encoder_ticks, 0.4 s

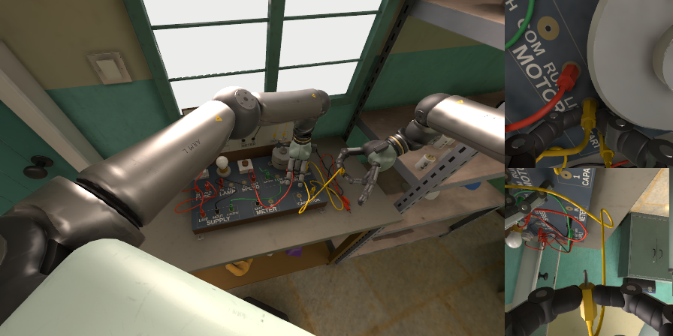R joints 96 19 -121 52 -66 79 -99, 569 -79 213, -49 69 -53, -73 -66 -18, 8, tips 0 -15 129, 23 96 134, 0 11 130, -23 96 134. L joints 89 -4 -123 37 -66 30 -38, 669 54 67, -4 -7 -100, 100 9 -5, 6, tips 0 13 143, 23 -89 140, 0 -11 146, -23 -84 142. Torso joints 782. Base. Head 22 50. Camera 128 28 684, 59 24 -77, 38 -93 0
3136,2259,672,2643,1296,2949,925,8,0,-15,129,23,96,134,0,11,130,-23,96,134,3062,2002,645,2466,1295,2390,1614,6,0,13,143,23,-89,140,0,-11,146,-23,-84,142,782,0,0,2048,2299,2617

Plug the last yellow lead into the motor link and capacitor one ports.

3136,2262,677,2648,1293,2944,924,0,0,-11,127,23,96,134,0,5,127,-23,96,134,3075,2016,661,2495,1287,2375,1621,25,0,23,145,23,-101,130,0,-21,147,-23,-103,129,782,0,0,2048,2299,2617
